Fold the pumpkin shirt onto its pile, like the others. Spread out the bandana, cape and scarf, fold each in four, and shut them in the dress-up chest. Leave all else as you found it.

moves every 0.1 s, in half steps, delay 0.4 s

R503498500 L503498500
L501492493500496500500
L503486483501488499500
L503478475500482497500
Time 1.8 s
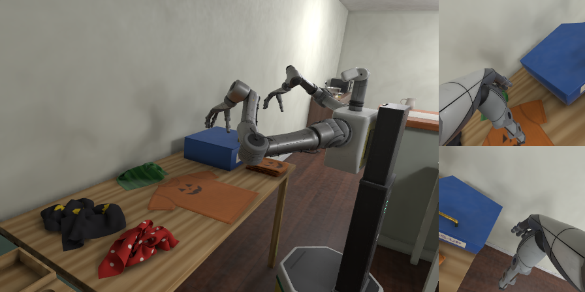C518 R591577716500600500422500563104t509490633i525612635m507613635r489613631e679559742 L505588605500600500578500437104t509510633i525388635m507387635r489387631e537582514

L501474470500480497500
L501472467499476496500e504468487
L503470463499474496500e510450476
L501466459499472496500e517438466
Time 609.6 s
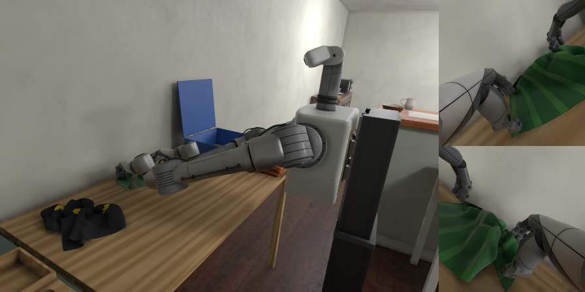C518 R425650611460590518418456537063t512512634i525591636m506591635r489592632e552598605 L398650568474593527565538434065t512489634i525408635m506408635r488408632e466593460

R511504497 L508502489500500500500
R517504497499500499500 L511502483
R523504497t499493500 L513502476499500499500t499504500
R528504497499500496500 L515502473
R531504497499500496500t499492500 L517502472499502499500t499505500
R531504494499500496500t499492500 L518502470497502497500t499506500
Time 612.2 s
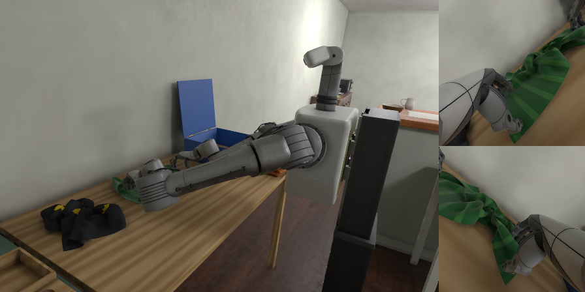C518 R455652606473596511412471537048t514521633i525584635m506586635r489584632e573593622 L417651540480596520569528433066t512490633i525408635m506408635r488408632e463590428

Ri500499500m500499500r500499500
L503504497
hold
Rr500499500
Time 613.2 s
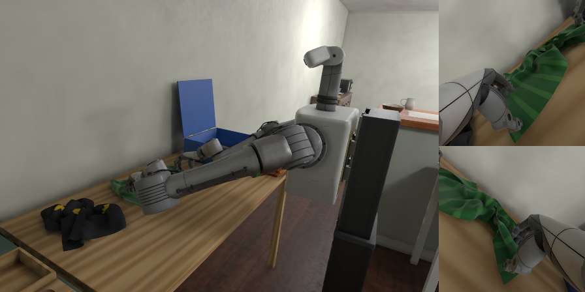C518 R460652604475596510411473536044t514521633i525581635m506581635r489576632e576592623 L420651536481596518569526433064t512489634i525408635m506408635r488408632e463589424

R530496504504498513500t500498500i500502500m500502500r500508500 L510502473e504502482
R533496504504496513500t499494500i500505500m500506500r500512500 L513502473500498500500
R533498504506496514500t498490500i500509500m500510500r500513500 L513502473500496500500
R534498503506498514500i500508500m500509500r500509500e541518501 L514502472
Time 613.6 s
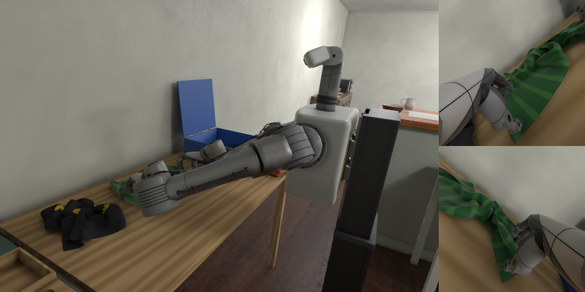C518 R463651605470595512412468535044t514521634i525581635m506580635r489576631e580594624 L421651533481596518570526434066t512490634i525408635m506408635r488408632e463589422

R533500501504498513500t499491500 L513502473501498501500
R533502501504498510500t499492500 L514502474t500503501
R533502501503498506500t499492500 L514502474500498500500
R531502500t498490501 L515502476t500503501
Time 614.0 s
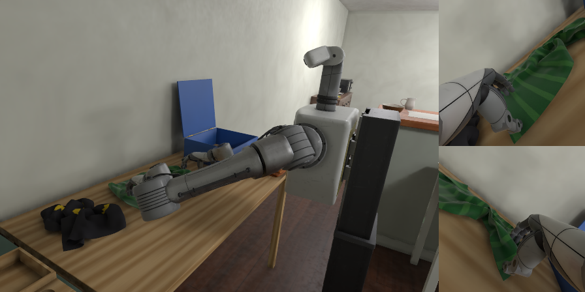C518 R469650607461591515415458532056t513516633i525588635m506588635r489589632e590598625 L423651527480596518572527436066t512491633i525408635m506408635r488408632e464589417

R531504500500498503500 L514504474499498499500
R533504498t498490500 L514504474
R534506497501498501500 L517504474500498500500
R533506498501498501500t498488499 L518504476500498500500t499504499
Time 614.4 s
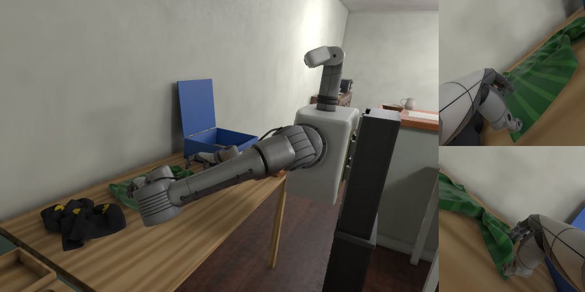C518 R475650607456588516417453529061t513514633i525591635m506592635r489592632e598600626 L426651522479596518572527436065t512490634i525408635m506408635r488408632e466589412

R533506498e527496504 L515504476e506496483
R531506497499498501500t498488500e525496503 L517504477499498499500
R530506496t498488500e525500500 L515502479
R527506496501498501500e521504498 L514502483
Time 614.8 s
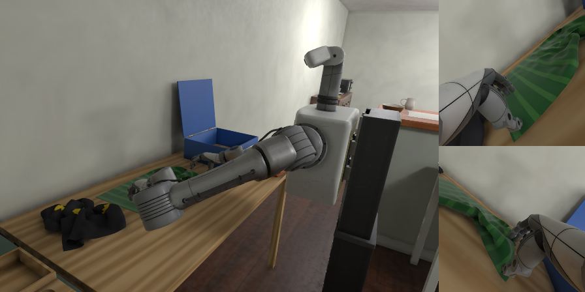C518 R482649607454587516417452528062t513514634i525591635m506592635r489592632e604600626 L429651518480596517573527437064t512489635i525408635m506408635r488408632e467589407

R521506496t498487499e516504499 L511502486
R514508497e510504499 L508502491
Rt498487499
hold
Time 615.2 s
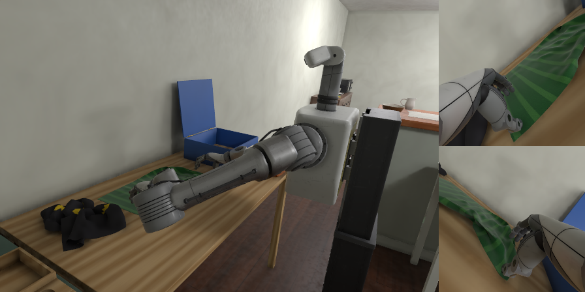C518 R488649606454587515417451527063t512512634i525591635m506592635r489592632e610598627 L432651513480597516574526438065t512490634i525408635m506408635r488408632e468588403

R503508500
Rt498486499
L501502499500498497500
L501504499497498494500
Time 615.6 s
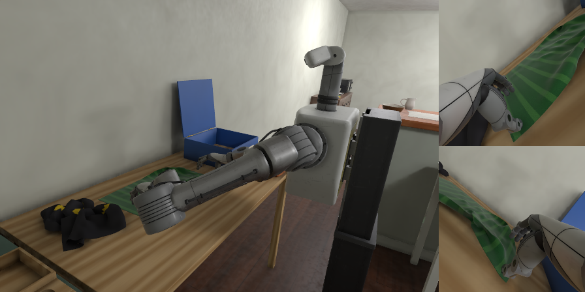C518 R490649606453587516417451526064t512512634i525591635m506592635r489592632e612598628 L433651512480597516574526438065t512490634i525408635m506408635r488408632e469588402

R503506500t498486499 L500506500494498492500
R503506500499500501500t498486499 L499506501491498489500
Rt498486499 L497506500490496487500
Rt498487499 L497506500490496487500t499505500
Rt498488499 L499506499490496487500
R501506499t498489499 L499506499490496487500
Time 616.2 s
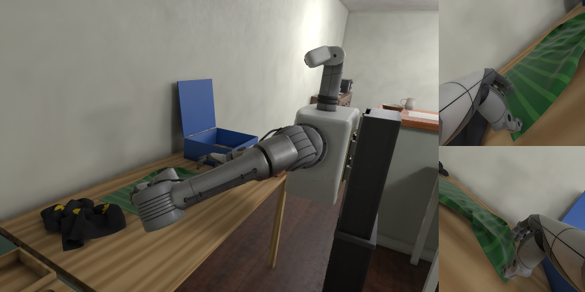C518 R490649606453587516417451526065t512511634i525591635m506592635r489592632e612598628 L433652512484598514576522438065t512489634i525408635m506408635r488408632e468586403

R501506499500498503500 L497506500490498490500
Rt498490499 L499504501491498492500t500502500
R504506501t499491499 L499502499494498494500t500501500
R504506504t499492499 L497500492
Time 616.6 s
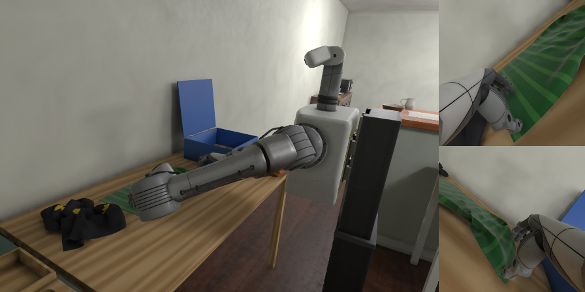C518 R490649606453587515417451527066t512510634i525591635m506592635r489592632e612598628 L432653512493600507579510439066t512491634i525408635m506408635r488408632e465582407

R506506506t499493499 L494502486t500496500i500502500m500501500r500503500
R506506508t499494499 L493502484t500491500i500504500m500502500r500506500
R509506511t499495499 L493500482t501486500i499507500m500504500
R507504513t499496499 L493500482t500490500m500504500r500505500
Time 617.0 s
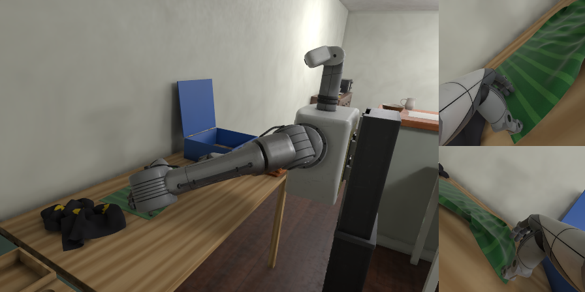C518 R490649606452587515417450526066t512509633i525591635m506592635r489592632e613598628 L432654512500600501580501440068t512493634i525408635m507408635r488408632e463579410

R507504513t499496500 L493502482t500495500i500505500m500504500r500505500
R507504513t499496500 L491502480t500498500i500504500m500504500r500506500e501490490
R507502510t499497500 L491502480m500504500r500505500
R506502508 L493502484i500503500r500504500
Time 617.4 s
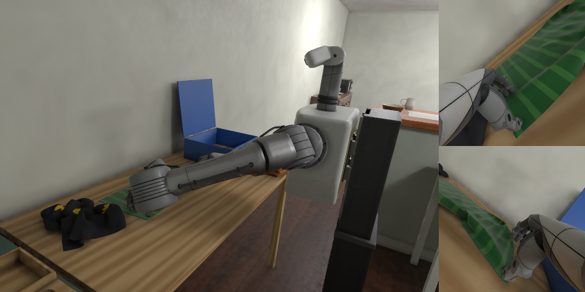C518 R491649607452587514417450526066t512510632i525591635m506592635r489592632e614598628 L431654509500600500580501440058t513485634i525412635m507410635r488413632e464579408

R504502507 L496502487m500503500r500504500
Rt499497500 L497502492i500502500
R501502501 Lm500502500r500502500
Li499502500r500502500
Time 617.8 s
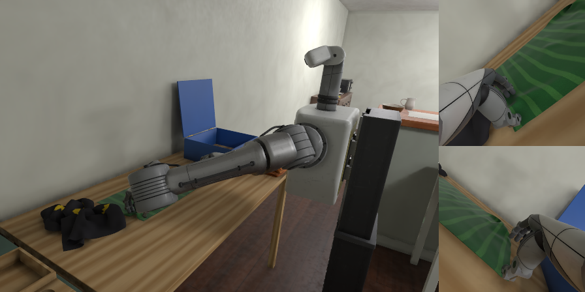C518 R492649610452587514418450526065t512511632i525591635m506592635r489592632e616597628 L429654505500600501580501440047t514479634i525417635m507415635r488419632e464577405

Rt500498500 Lm500501500
R497496500500500497500 Lm500501500
R493484501499500493500 L501502493i500502500
R489470503497500489500t500499501 L504502493m500501500r500501500
R486458503497502483500t500500502 L506502494
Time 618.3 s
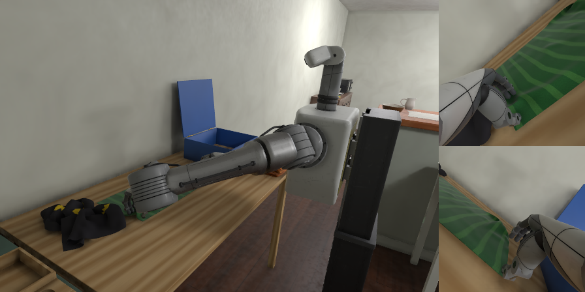C518 R493649610452586514418450526064t512511632i525591635m506592635r489592632e617597628 L428654504500600501580500440044t514478634i525418636m507419635r488424632e464576405

R482454504496500479500e452428526 L506502494
R479454507494498477500e448420524 L506502494
R477456509493498476500 L506502494m500501500
R477458509494498475500 L506502494
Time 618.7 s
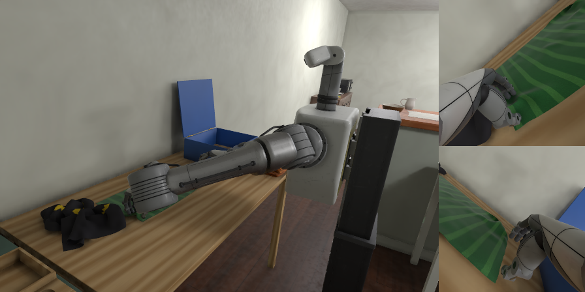C518 R491646611457589513415455527066t512510633i525591635m506592635r489592632e614592630 L429654504500600500580500441043t514478634i525419636m507420635r488425632e464576404

R476460510494498475500
R475462509494498475500 L504502496i500502500
R475464509491498475500
R473468510491498475500 L504502496t500501500r500501500
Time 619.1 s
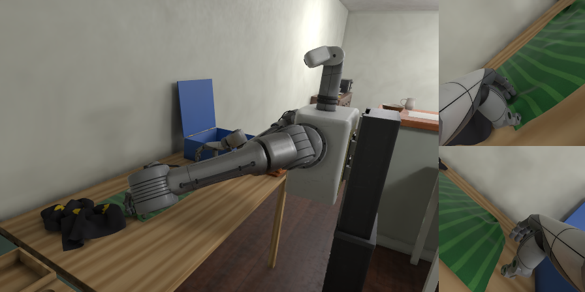C518 R487638613473596509408471528066t512510634i525591635m506592635r489592632e605577635 L429654503500600500580501440042t514478634i525420636m507420635r488425632e465576403

R475472511493498476500 Lt500500501
R476478510494498477500
R479482510496498482500
R483488509497498486500 Lt500499500i500502500m500502501r500501500
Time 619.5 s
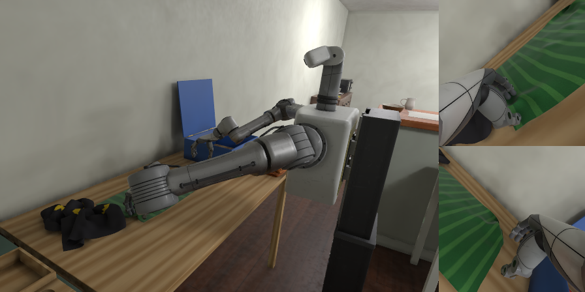C518 R482631615491600503404490528066t512510634i525591635m506592635r489592632e595563636 L430654503500600500580501440042t514478634i525420636m507421635r488426632e465576403

R490492504497498492500
R497496500 Li500502500m500502500r500502500
Lt500499500i500502500
Lt500498500
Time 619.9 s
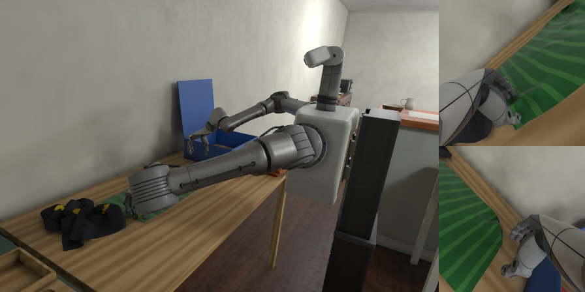C518 R478627617506600499404506526066t512510634i525591635m506592635r489592632e585554634 L430654502500600500580500441040t514477635i525421636m507421635r489426632e465576403

Lm500501500r500501500
L501498499i499502500
Lm500501500
Lt500498500i500502500m500501500r500501500
Lm500501500
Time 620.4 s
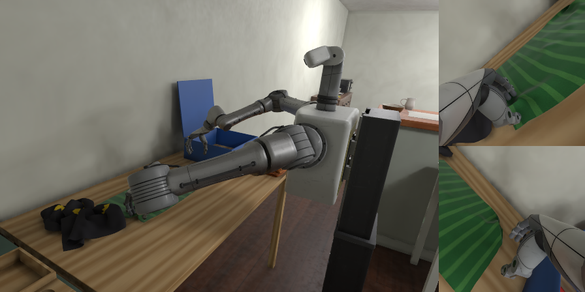C518 R477626617508600498404508525066t512510634i525591635m506592635r489592632e582552633 L430654502500600500580500441037t514477634i525423636m507423635r489429632e465576403

Li500502500m500501500r500501500
R503500497t500498500i500503500m500502501r500503500 Li500501500
R506506491501502501500 L503500500501500501500t499505500i500494500m500494501r500492501
R508514486501504504500m500502500 L503502500501500504500t498513500i500484500m500485501r500486501
R511520480503506506500 L503500500503502506500t497516500i500482500m500482500r500481500
R514526477503506508500 L503500497504502507500t498516499
R515532473503506508500 L501498499507500507500t498512498r500489499
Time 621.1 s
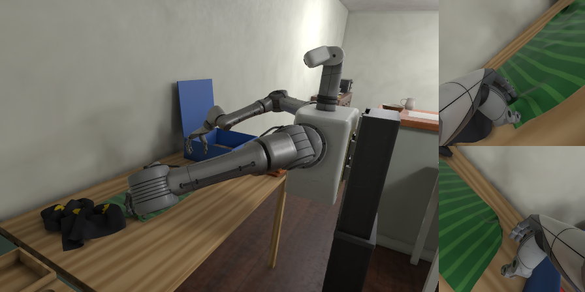C518 R477626617508600498404508525066t512510634i525592635m506592635r489592632e582552633 L430654502500600500580500440034t514475635i525426636m507425635r489430632e465576402

R515534473503506508500 L501498499507500507500t499508499
R515536476501506510500 L501498499506500508500
R515538479503506511500 L500498500504500507500
R517540483504506510500 L500498500504500507500t500501500
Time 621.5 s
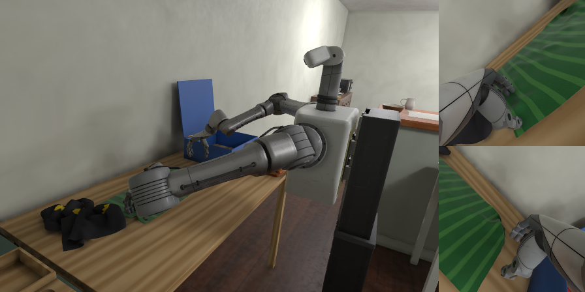C518 R479631614504600500404504529070t512508634i525594635m506594635r489594632e584557634 L430653502496600502580504440065t512489634i525408636m507407636r489411632e466577401

R515540484503506508500 L497498500506500508500
R514540486501506507500 L496498501t500499500
R513540490501504507500e506536494 L496500504503500503500t500497501
R510538493503504506500 L494500506503500503500
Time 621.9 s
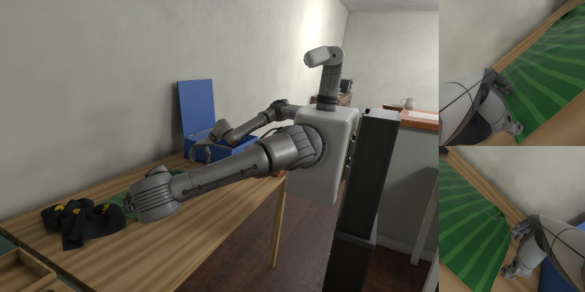C518 R481638609497600502406497533070t512508634i525594635m506594635r489594632e587566634 L430653503492599506580510440073t511496633i525407636m507406636r489406631e467580400

R508534494503504506500 L494498506t501495501
R508526494 L497500506t501495500
R506518497500502503500 L499500504t501495500
R504508499 Lt501496500
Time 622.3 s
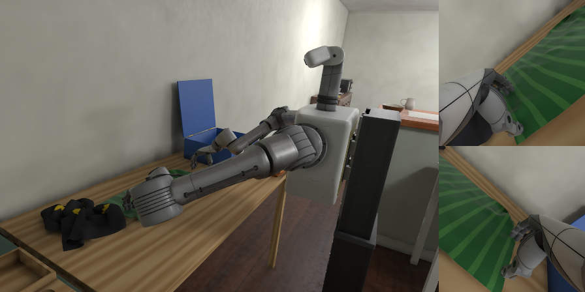C518 R484647606492600504407491537070t512508634i525594635m506594635r489594632e589574633 L429652503488599508579514441075t511497633i525407636m507406636r489406631e468581399

hold
hold
Rt500499500 L500500500501500501500
hold
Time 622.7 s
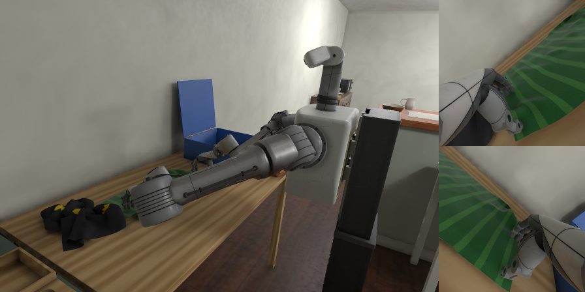C518 R485653606489599505409488539070t512508634i525594635m506594635r489594632e590580632 L428652504488599509579515441070t511493634i525407636m507406636r489406631e468582400

R501502499501500501500
hold
Rt500498500 Lt500499500
R504502499 L504500499
R510502496 L508500494
R516502493 L514500491
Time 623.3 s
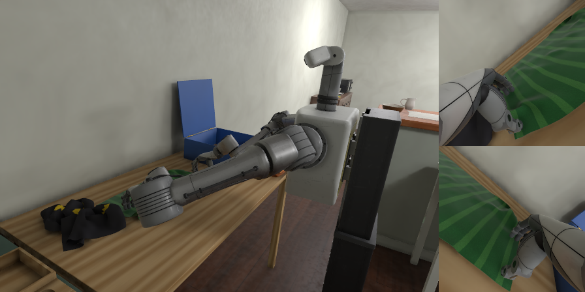C518 R485653605489599505409488539070t512508634i525594635m506594635r489594632e590580632 L428652504487599509579516441069t512491634i525407636m507406636r489406631e468582400

R523502489 L523498489t500502500
R530502484 L528498486
R534502483t500497500 L532500481t500503500
R537502483500498503500 L534500480e507496484
R537502483 L534500480t500503500
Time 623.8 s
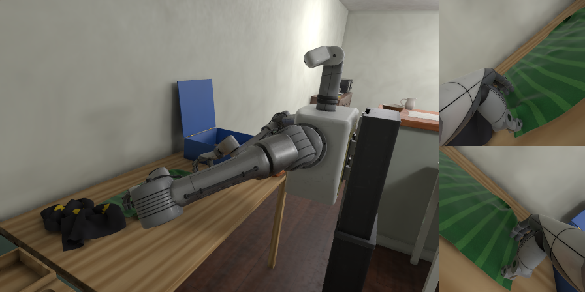C518 R487653605489599505409488539069t512509634i525594635m506594635r489594632e591580632 L429652504487599509579516441067t512489634i525407636m507406636r489406631e468582399

R538502481e520500503 L534500480
R537502480 L534500480
R535502481t499497500 L535500481
R535502481 L535500481t500502500
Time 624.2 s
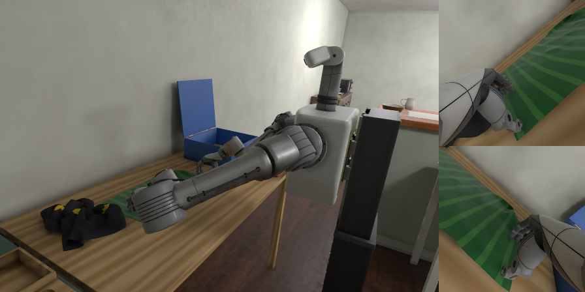C518 R493652602488599505409487538070t512509634i525594635m506594635r489594632e596581633 L435652500487599509579516441068t512491634i525407636m507406636r489406631e470582395

R537502480 L534500480
R538502481501500501500 L534500480t500502500
R538502481 L534500480
R537502480 L534500480
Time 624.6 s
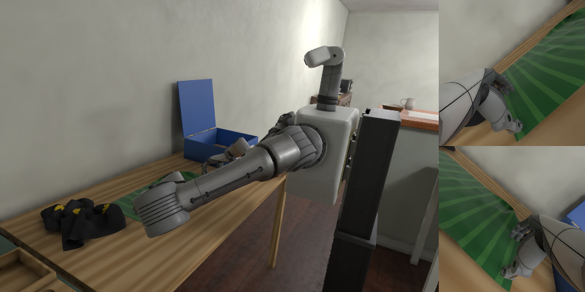C518 R500652598488599505409486538070t512508634i525594635m506594635r489594632e600581633 L442652496487599510579516441069t512492634i525407636m507406636r489406631e472582391

R535504481e516500501 L534500480
R535504481 L534500480
R537504480 L534502480499500499500e507494487
R538504481 L534502480
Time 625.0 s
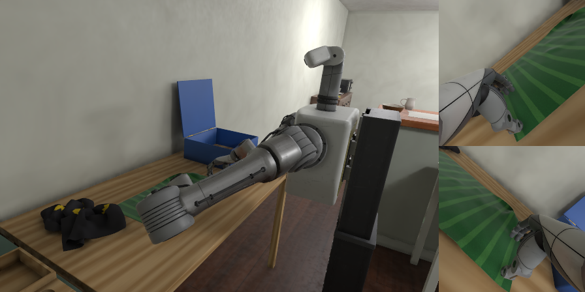C518 R507652594487599506409486538070t512508634i525594635m506594635r489594632e605582633 L449652492487599509579516441070t512492634i525407636m507406636r489406631e475583386

R538504481t499497499 L534502480
R537504483 L534500480
R535504481 L531500480
R532502481t499496500 L530502481
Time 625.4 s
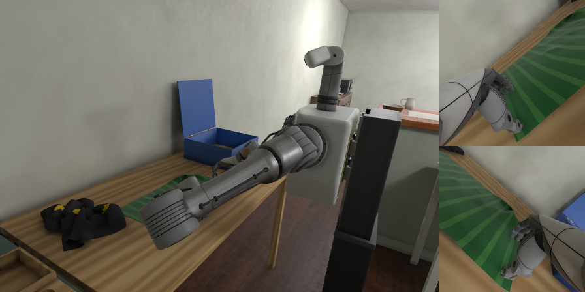C518 R514652590487599506409486538070t512508634i525594635m506594635r489594632e609583633 L456652488487599509579516441070t512492634i525407636m507406636r489406631e478582383

R530502484 L527502484499500499500
R523502489 L521502487
R517502491 L514502491
Rt500498500 L507500496
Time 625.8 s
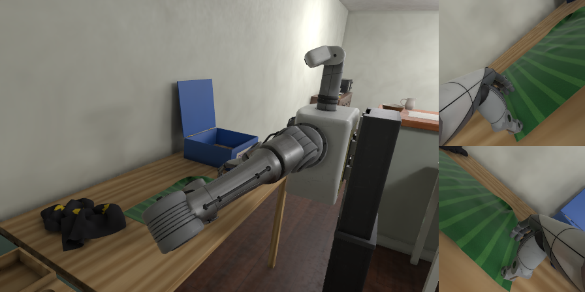C518 R521652587487599506409486538070t512508633i525594635m506594635r489594632e613584633 L463652484488599509579515441070t512492634i525407636m507406636r489406631e480582379

L503500497t500503500
hold
Rt500499501
hold
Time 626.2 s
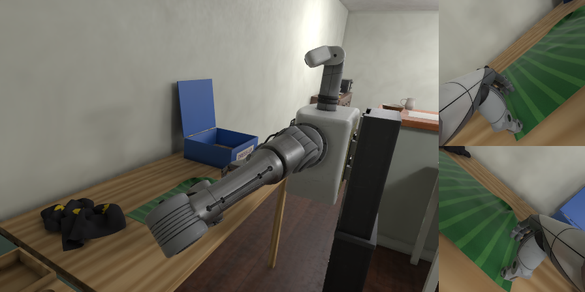C518 R525652584487599506409486538072t511507633i525594635m506594635r489594632e616585632 L467652481489599508579514441069t512492634i525407636m507406636r489406631e482582377

R501496501500500500500
R499486507499500499500t500499500e496480507
R492472511497500497500e492466511
R486460517497500494500t500501499e489458511
R479458524497500494500t500502500e486452511
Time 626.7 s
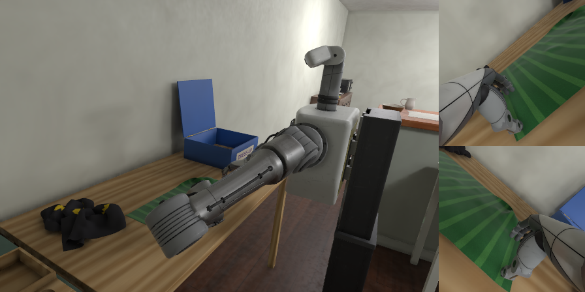C518 R526652584487599506409486538071t511507634i525594635m506594635r489594632e616585632 L467652481489599508579514441070t512492634i525407636m507406636r489406631e482582377

R473462530497502492500
R466466534496502490500t500501500
R461466540496502490500 Lt500501500
R458470545496502490500
